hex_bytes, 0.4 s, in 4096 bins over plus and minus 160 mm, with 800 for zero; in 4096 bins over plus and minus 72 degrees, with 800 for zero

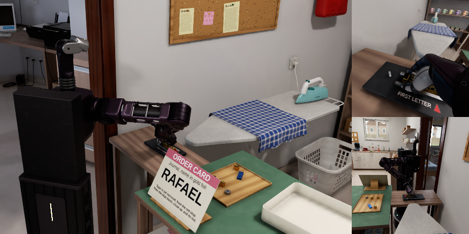R -30 917 1769, -35 82 46, 79 -1 61, 18, tips 13 18 105, 13 60 106, 6 38 55, -8 36 49, -18 34 45. Base. Camera 1805, 1 40 92, 100 -3 0

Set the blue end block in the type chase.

87F8206F97E87E8809C1A7F07FD7FF8008127FF7FA7F083A8017EC82180C7F1823800800800
